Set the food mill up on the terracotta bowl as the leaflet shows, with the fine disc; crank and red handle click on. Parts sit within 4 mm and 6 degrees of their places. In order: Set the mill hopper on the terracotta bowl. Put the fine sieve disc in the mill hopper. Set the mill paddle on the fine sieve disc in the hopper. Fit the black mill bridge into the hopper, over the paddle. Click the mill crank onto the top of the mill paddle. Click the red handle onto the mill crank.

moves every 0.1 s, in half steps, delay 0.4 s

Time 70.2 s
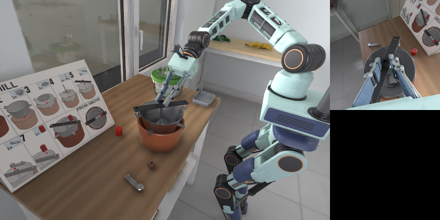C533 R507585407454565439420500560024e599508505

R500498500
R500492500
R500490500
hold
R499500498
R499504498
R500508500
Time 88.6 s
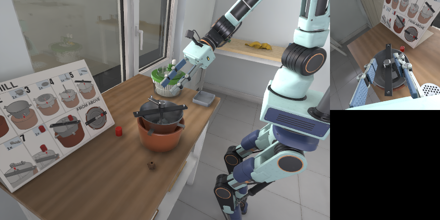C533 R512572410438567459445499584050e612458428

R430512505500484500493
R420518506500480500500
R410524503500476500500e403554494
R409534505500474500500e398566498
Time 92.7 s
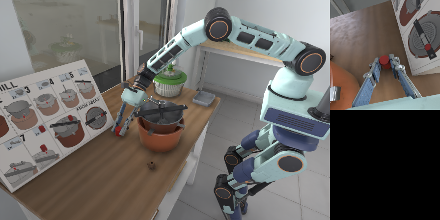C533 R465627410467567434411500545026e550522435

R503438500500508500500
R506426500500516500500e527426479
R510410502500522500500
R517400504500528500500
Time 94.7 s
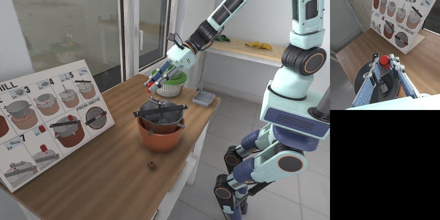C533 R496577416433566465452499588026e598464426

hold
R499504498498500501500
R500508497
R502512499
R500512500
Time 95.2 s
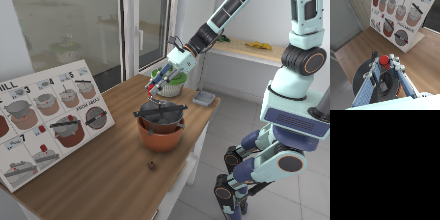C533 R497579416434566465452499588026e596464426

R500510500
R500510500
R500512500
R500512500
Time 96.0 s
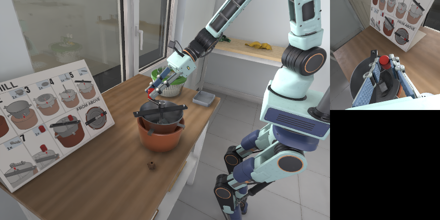C533 R497583416433565464452499588026e593466425

R500518500
R500534500
R503548497
R506558498
R507560496
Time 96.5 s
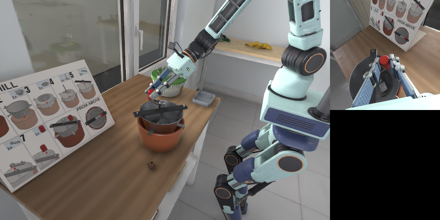C533 R497584416433565464452499588026e592466425

R507556496
R507544496
R507532496
R509520498
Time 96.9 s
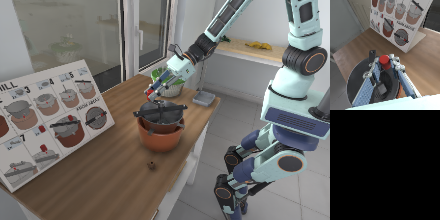C533 R496586416431562463453500588027e588469425

R509510498
R509510498
R507510499
hold
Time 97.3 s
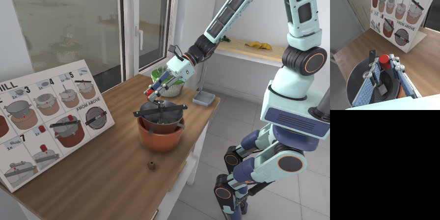C533 R496586416430561463453501588026e588469425

hold
R506504500
R506500500505500496518
hold
R503500500
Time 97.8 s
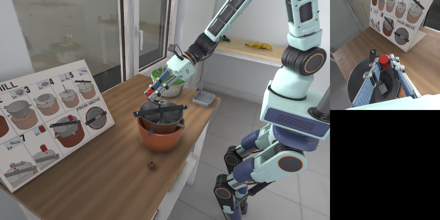C533 R496586416432563464453500588026e590468425

hold
R500496500
R507480505
R516460510500498500528
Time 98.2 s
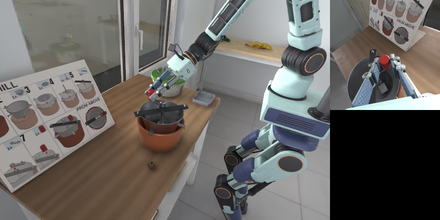C533 R497586416432565465453499588034e591467425

R527442513
R536432514500500500534
R551434514
R567442513
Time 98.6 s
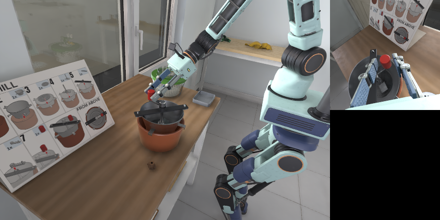C533 R497584416433565465453499588044e593466425

R573452511
R569464509
R562472507
R555474505
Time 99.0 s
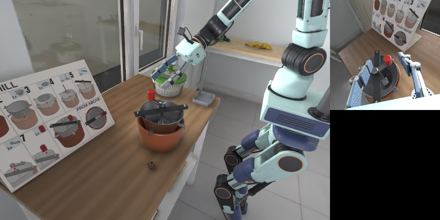C533 R505570419433565465453499588080e610458429

R544480505
R534486502
R517492501
hold
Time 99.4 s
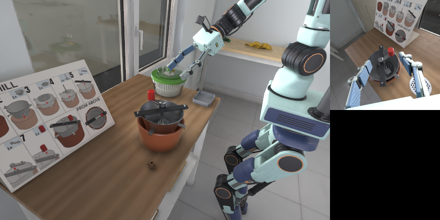C533 R521561421432565465453499588080e630454433

hold
hold
hold
hold
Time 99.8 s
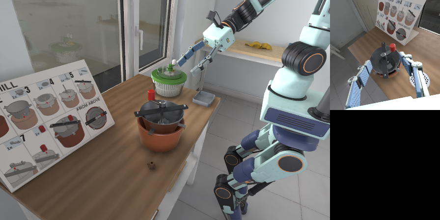C533 R528557422433565465453499588080e641454435

hold
hold
hold
hold
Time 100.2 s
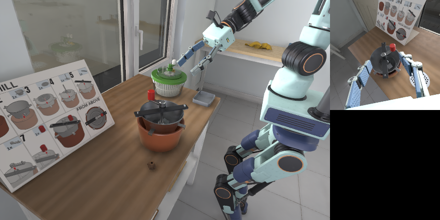C533 R528557422433565465453499588080e641454435

hold
hold
hold
hold
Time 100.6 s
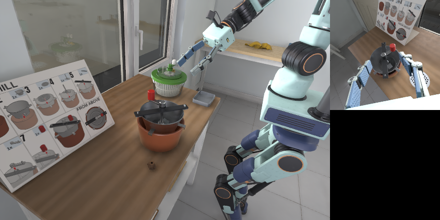C533 R528557422433565465453499588080e641454435

hold
hold
hold
hold
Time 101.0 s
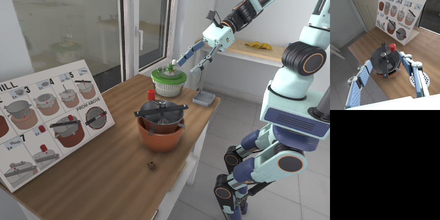C533 R528557422433565465453499588080e641454435

done
